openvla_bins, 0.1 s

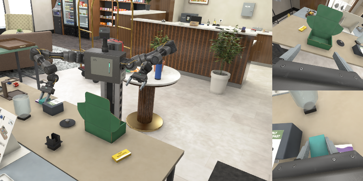R -769 84 1843, -29 92 -27, -92 -20 33, 49. L -17 -31 1665, -48 73 -49, -86 -28 42, 110. Base. Camera 904, 5 -91 -40

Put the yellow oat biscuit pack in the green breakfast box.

129 114 122 128 128 128 89 128 128 128 128 128 128 255 128 128 128
